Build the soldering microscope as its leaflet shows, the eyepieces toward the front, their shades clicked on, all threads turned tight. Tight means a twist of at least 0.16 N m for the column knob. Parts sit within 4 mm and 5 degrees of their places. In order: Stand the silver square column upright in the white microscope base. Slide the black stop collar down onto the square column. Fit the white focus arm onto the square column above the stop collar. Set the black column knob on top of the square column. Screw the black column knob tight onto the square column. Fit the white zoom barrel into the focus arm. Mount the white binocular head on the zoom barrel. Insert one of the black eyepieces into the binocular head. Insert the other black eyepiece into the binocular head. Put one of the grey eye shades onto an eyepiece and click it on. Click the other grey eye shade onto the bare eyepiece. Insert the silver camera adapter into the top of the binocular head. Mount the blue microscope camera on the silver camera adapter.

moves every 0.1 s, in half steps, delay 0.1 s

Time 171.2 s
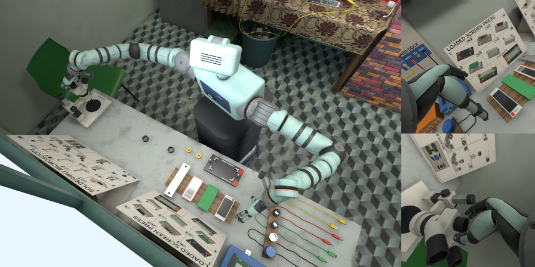C562 R312725446463585538431503428049t513509604i518570605m503570605e396711491 L529730290474595518564502577081t513510603i518411604m503410605e615710338

R521458484501498502500
R522458482500496508500
R525460479498492515500
R537460467499488521500
R546462457502484522500e505504511
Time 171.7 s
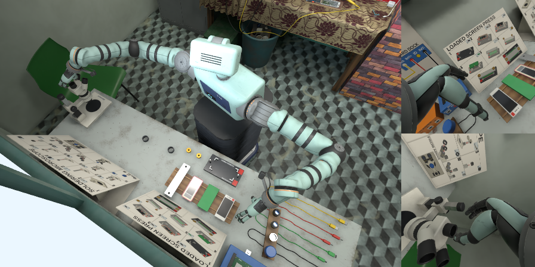C562 R318714440457582536434498425049t513509604i518570606m503570605e396708491 L529730290474595518564502577081t513510603i518411604m503410605e615710338

R555468450503486520500
R560472447504488514500
R561474451505490509500
R560478459505492505500
R549480474504494501500
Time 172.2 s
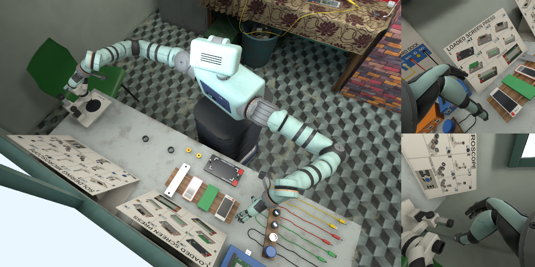C562 R332706426439572533444491418049t513509604i518570606m503570605e396707492 L529730290474595518564502577081t513510603i518411604m503410605e615710338

R536484488502496499500
R520490497
hold
R501498504
hold
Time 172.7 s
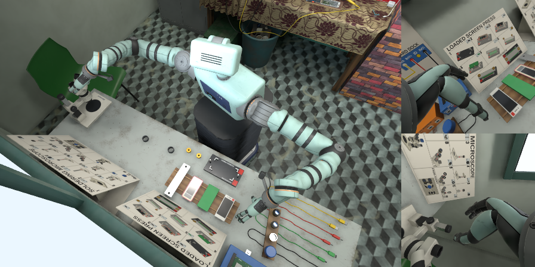C562 R340703422438571533447492416049t513509604i518570606m503570605e396705491 L529730290474595518564502577081t513510603i518411604m503410605e615710338

B500500501
B499502510
B498505527
B498509543
B497511553
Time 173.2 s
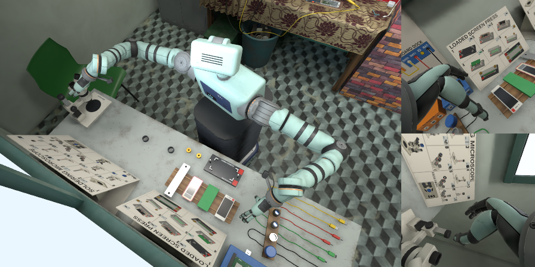C562 R341704414437572530450492414049t513509604i518570606m503570605e395705485 L536730290474595517561502579081t513510603i518411604m503410605e620710341

B496512557
B497511555
B497509546
B498506530
B499503514
